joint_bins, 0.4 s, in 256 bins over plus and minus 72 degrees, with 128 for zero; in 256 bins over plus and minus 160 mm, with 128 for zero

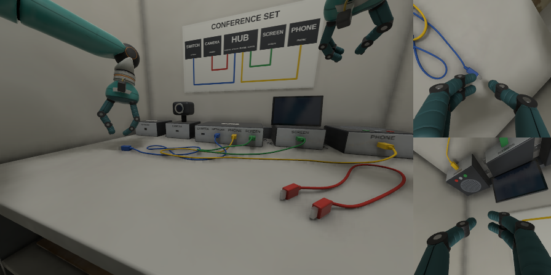R joints 147 33 -102 75 76 -73 -4, 682 13 1121, 77 -13 -63, 17 99 0, 20, tips 0 -19 145, 12 18 147, -12 18 147. L joints 79 116 -68 99 115 -89 -24, 339 533 915, -24 -8 -97, -87 46 18, 21, tips 0 20 145, 12 -18 147, -12 -18 146. Torso joints 401. Base. Head 38 12. Camera 171 57 982, 77 60 -21, 62 -79 0

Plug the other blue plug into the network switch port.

128 128 128 128 128 128 128 40 128 128 128 128 128 128 128 128 128 125 124 130 124 128 125 173 42 128 128 128 128 128 128 128 128 128 128 128 128 128 128 128
